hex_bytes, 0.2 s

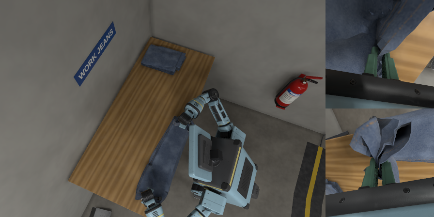R 175 1538 616, 11 96 25, -38 27 -89, 9. L -105 1726 102, -6 100 2, -39 0 -92, 10. Base. Camera 2562, 0 90 43, 100 0 0

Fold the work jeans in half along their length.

7FA89F8458637FC802F4C800800800800800800F30800800800
